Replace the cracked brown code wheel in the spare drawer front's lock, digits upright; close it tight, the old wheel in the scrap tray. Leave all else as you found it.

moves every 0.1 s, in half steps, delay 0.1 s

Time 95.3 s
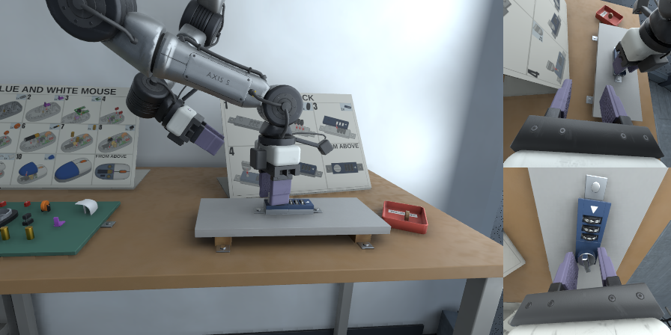C516 R514556385500600500544500410035e442474370 L484534410582557507508500400048e465461471

R499500498500392500500
R500500500500392500500
R501500502500394500500e522504443
R500500500500394500500
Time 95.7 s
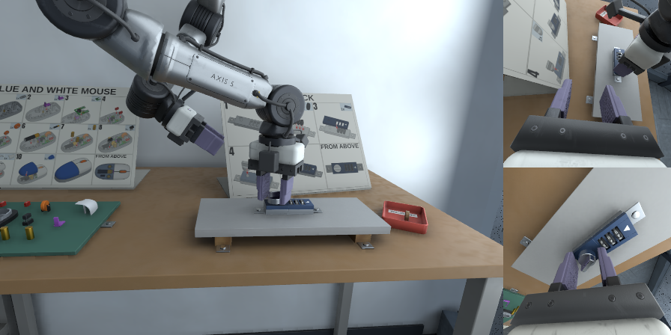C516 R514556385500600500597500475035e446475355 L484534410582558507508500400048e465461471

R499500498500392500500
R500500500501392502500e533496446
R501500502501394502500
R501500497500394500500
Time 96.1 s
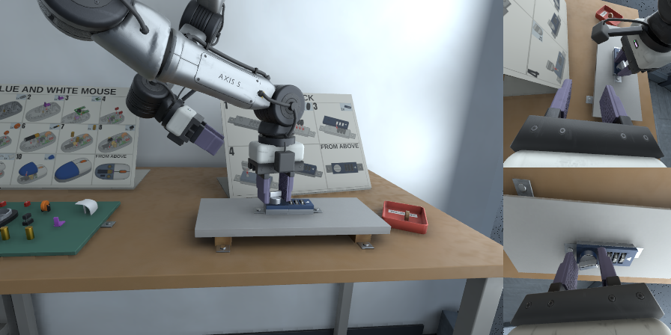C516 R514556385500600500585500552035e453475344 L484534410582558507508500400048e465461471

R500500500502392499500e539488456
R500500500500392500500
R502500499500394500500
R501500502501394502500e545484467
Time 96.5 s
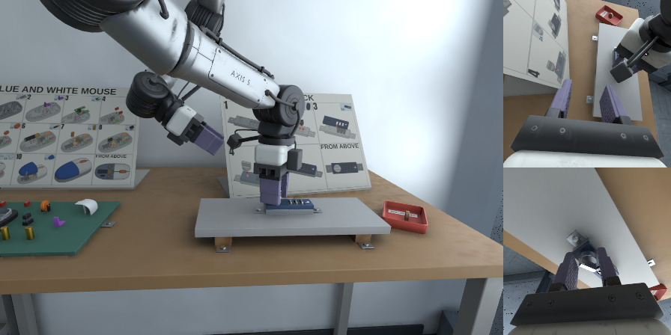C516 R514556385501600500522500598035e461472335 L484534410582557507508500400048e465461471

R500500500501392502500
R502500499500392500500
R500500500500394500500
R500500500500394500500e551476480
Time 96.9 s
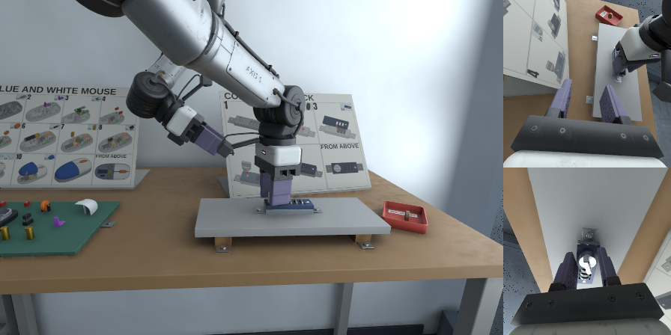C516 R514556385500600500445500584035e470468329 L484534410582557507508500400048e465461471

R500498500500394500500
R500498500500392500500
R499500503500392500500
R500500500500394500500e553472495
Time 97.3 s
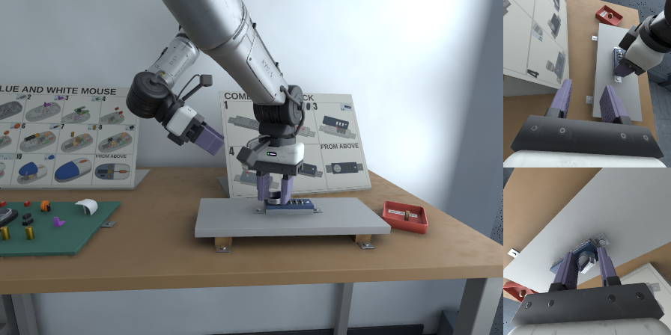C516 R514556385501600500402501519035e481463326 L484534410582557507508500400048e465461471

R502500499500394500500
R502500499498394501500e540476502
R500500500498392501500e515490503
R500498500500392500500e507496500
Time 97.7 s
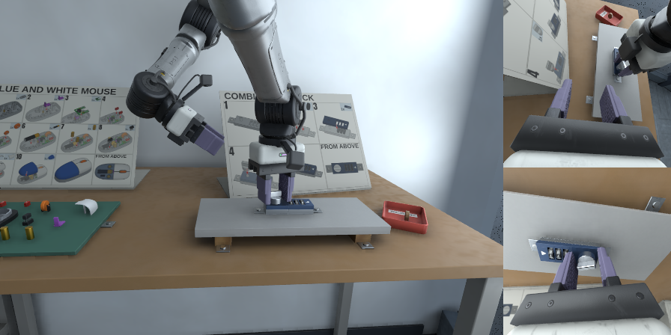C516 R514556385500600500412500452035e488459326 L484534410582557507508500400048e465461471

R498500501500394500500e502498499
R501500502500394500500e503500501
R498500501500392500500e500500500
R500500500500392500500e497500499
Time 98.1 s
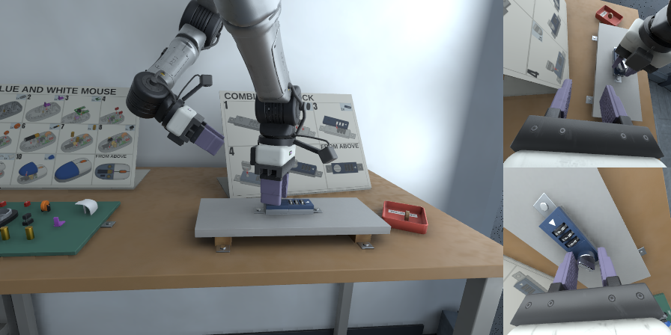C516 R514556385500600500482500402035e489458326 L484534410582558507508500400048e465461471

R500500500500392500500e495504499
R500500500500420500500
R500500500500464500500e500500500
R502500499500492500500
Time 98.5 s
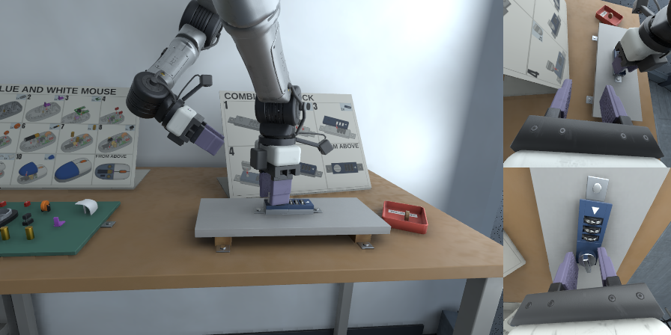C516 R514556385500600500546500411035e489458326 L484534410582558507508500400048e465461471

R498500501500500500465
R500500500
hold
hold
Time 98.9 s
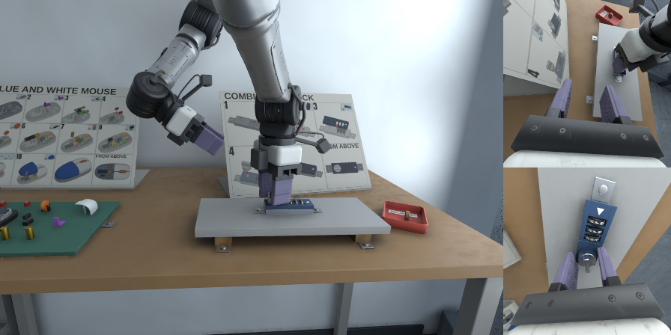C516 R514556385500600500547500412027e489458326 L484534410582557507508500400048e465461471

hold
R500500500500528500500
R500500500500572500500
R500500500500600500500
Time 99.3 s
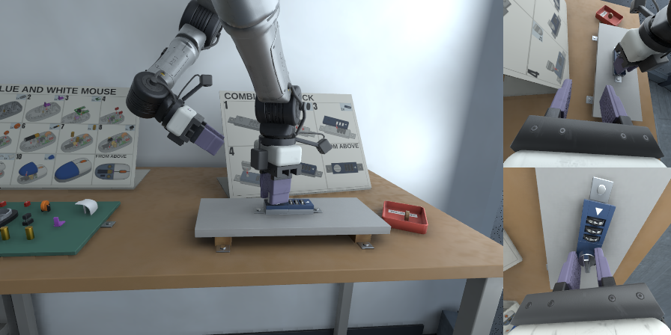C516 R514556385500600500533500406026e486460326 L484534410582557507508500400048e465461471

R500500500500608500500
R500500500500608500500
R502500499500608500500
R501500497500608500500
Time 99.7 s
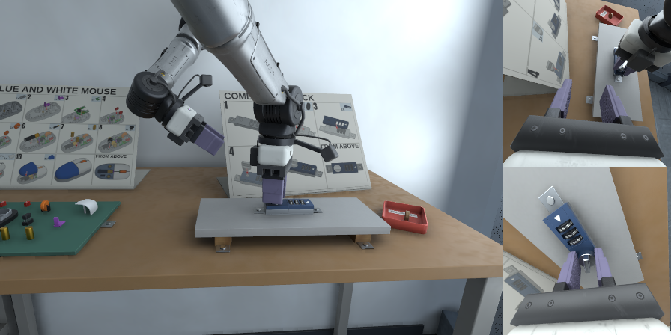C516 R514556385500600500456500410026e475466328 L484534410582558507508500400048e465461471

R501500497500608500500
R501500497500608500500
R501500497500608500500
R500500496500608500500
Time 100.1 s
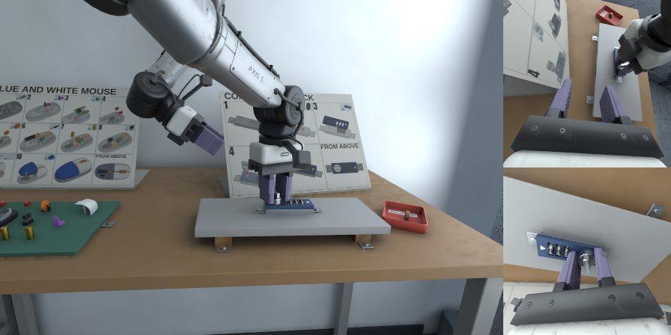C516 R514556386500600500405500469026e465471333 L484534410582558507508500400048e465461471

R500500496500608500500
R498500497500608500500e462512529
R498500497500608500500
R498500497500608500500
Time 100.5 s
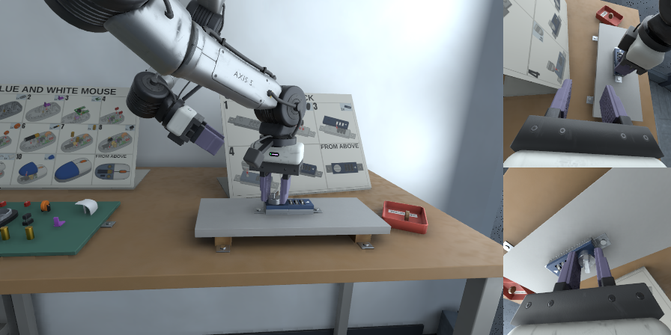C516 R514556386500600500408500538026e458473338 L484534410582557507508500400048e465461471

R498500497500608500500
R498500497500608500500
R496500498500608500500
R496500498500610500500
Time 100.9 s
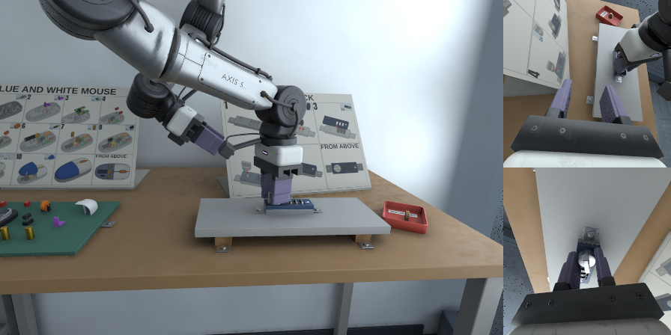C516 R515556385501600500473500596026e449475350 L484534410582557507508500400048e465461471

R496500498501608502500e475500549
R497500499501608502500
R497500499500608500500
R497500499500608500500
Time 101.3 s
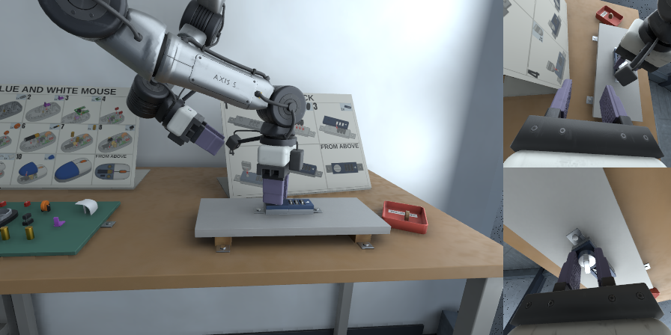C516 R515556385500600500551500586026e444475362 L484534410582557507508500400048e465461471

R497500499502608499500
R497500499502608499500e493492536
R497500499500608500500e497498511
R497500499500580500500e499500503
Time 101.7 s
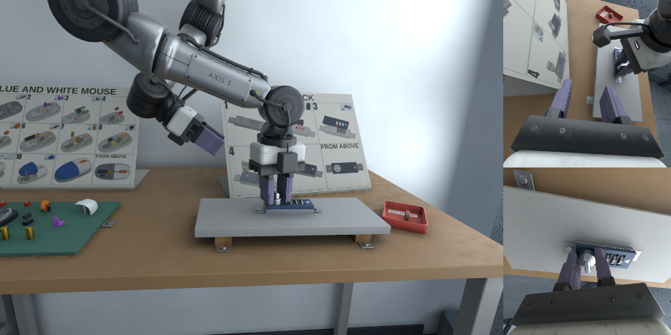C516 R514556385500600500597500523026e442473370 L484534410582557507508500400048e465461471

R498500501500536500500
hold
R498500501500500500500
hold
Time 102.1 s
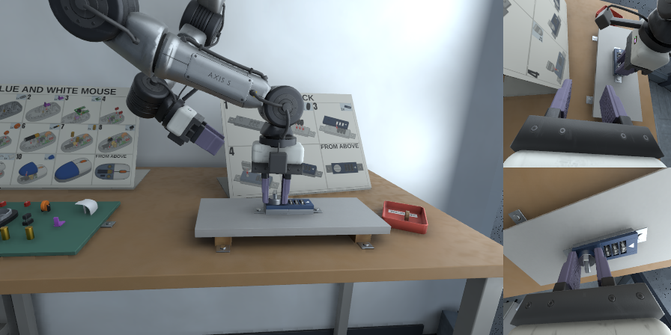C516 R514556385500600500600500496026e442473371 L484534410582557507508500400048e465461471

R498500501500510500500e500502493
R498500501500528500500e499502491
R498500501500540500500
R498500501500542500500e500500500
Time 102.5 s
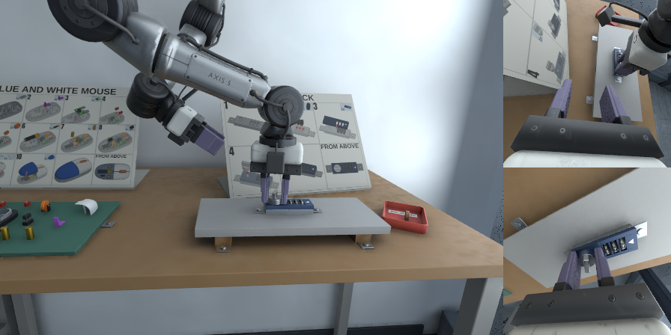C516 R514556385500600500598500478026e442473371 L484534410582557507508500400048e465461471

R498500501502542499500e500500496
R500500500502542499500e498500501
R500500500500544500500e500500500
R500500500500544500500e501502497
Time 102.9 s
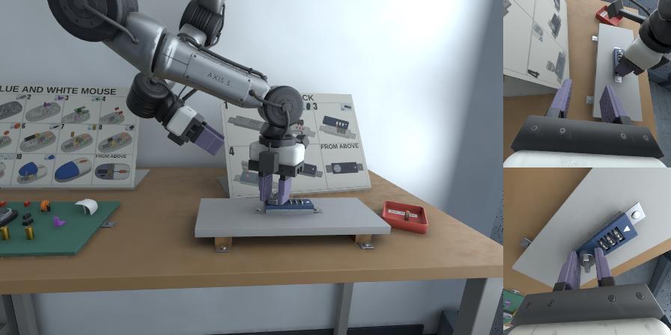C516 R514556385500600500586500448026e442473370 L484534410582557507508500400048e465461471

R500500500500544500500e502500499
R500500500500544500500e501500502
R500500500500546500500e501500502
R501500502500546500500e501500502
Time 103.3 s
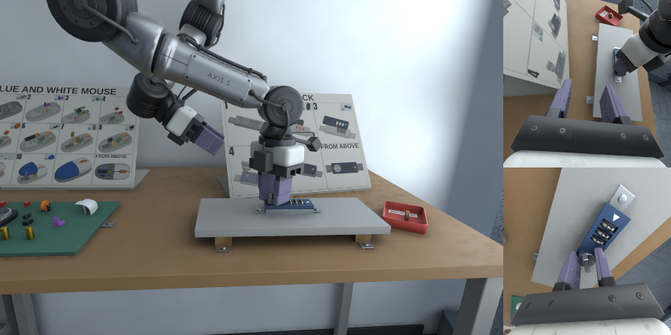C516 R514556385500600500565500424026e442473370 L484534410582558507508500400048e465461471

R504500502500538500500
R504500502500526500500e502498503
R503500501500518500500
R503500501500516500500e501500497
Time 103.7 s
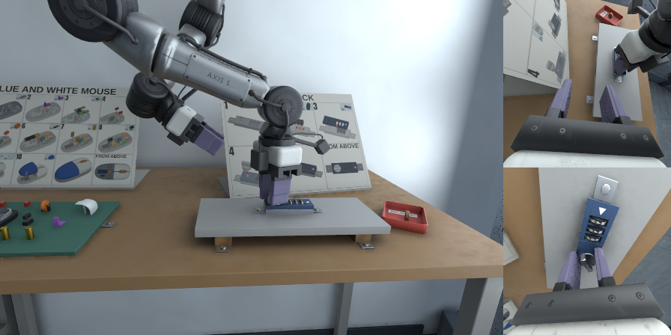C516 R514556385499600500549500413026e442473371 L484534410582558507508500400048e465461471

R503500501499516498500
R503500501501516497500
R503500501502512499500
R502500499500508500500
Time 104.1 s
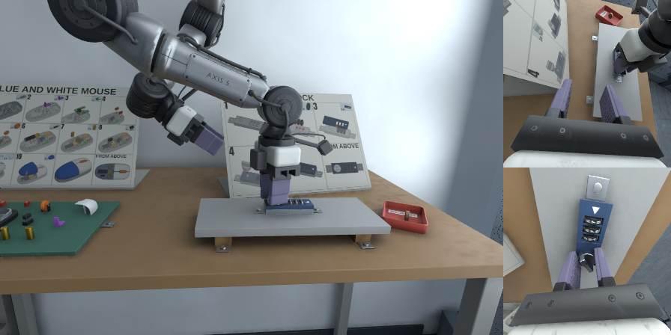C516 R514556385500600500539500408025e442473372 L484534410582558507508500400048e465461471

hold
hold
R502500499500500500525
hold
hold
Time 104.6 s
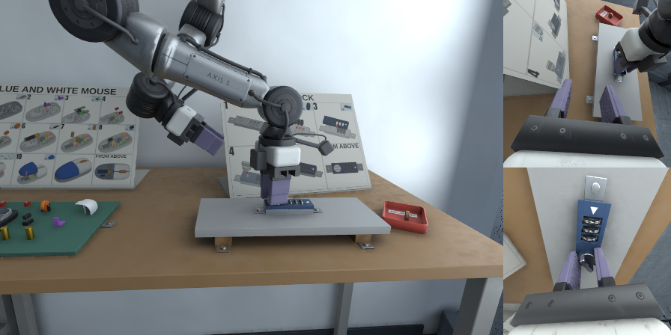C516 R514556385500600500538500407026e442473372 L484534410582558507508500400048e465461471

hold
hold
hold
R500496500
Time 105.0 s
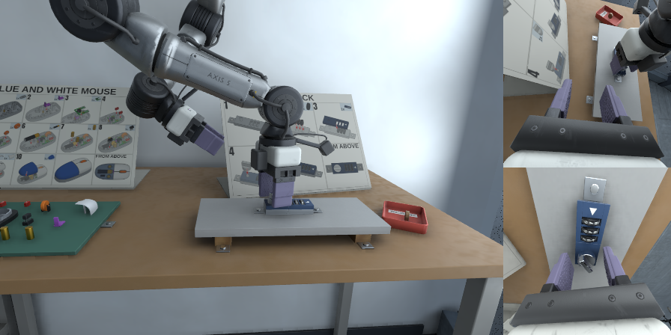C516 R514556385500600500538500407050e442473372 L484534410582558507508500400048e465461471

R500480500
R499460498e481500499
R499438494e472496512
R501422486e470494515
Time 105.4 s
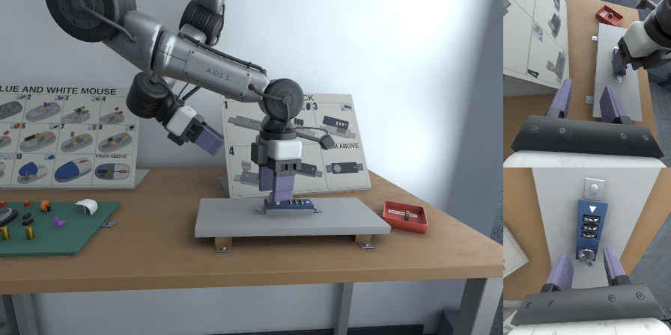C516 R514550385500600500538500407050e438473373 L484534410582558507508500400048e465461471

R502416480e474494520
R504422475e481496516
R503442477
R503462485
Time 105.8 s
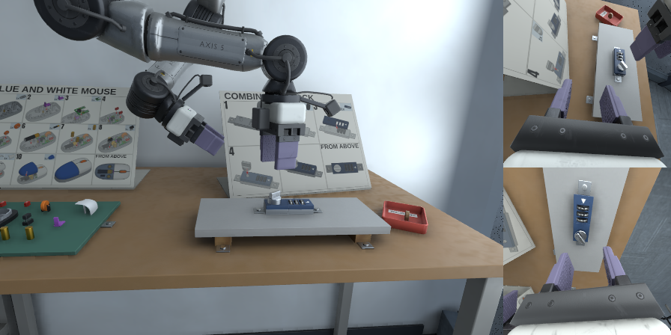C516 R515533380500600500538500407050e434472376 L484534410582558507508500400048e465461471

R500482493
hold
hold
hold
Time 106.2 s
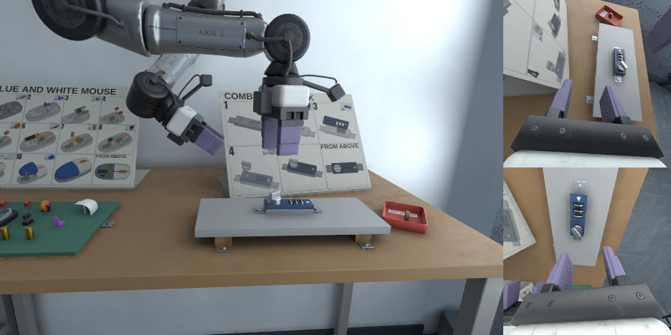C516 R515530379500600500538500407050e434472376 L484534410582558507508500400048e465461471

hold
hold
hold
hold
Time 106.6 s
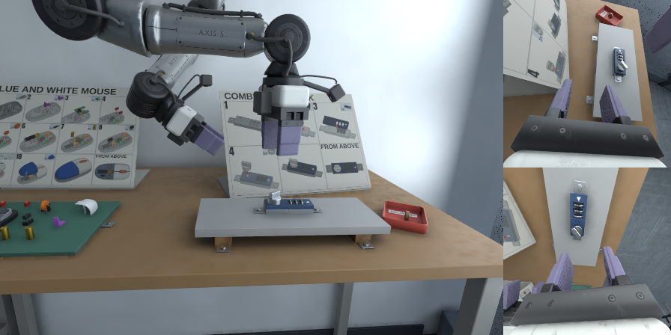C516 R515530379500600500538500407050e434472376 L484534410582557507508500400048e465461471

hold
hold
hold
hold
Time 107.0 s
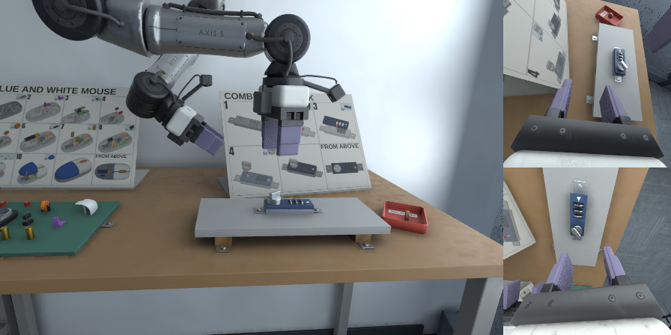C516 R515530379500600500538500407050e434472376 L484534410582557507508500400048e465461471

done
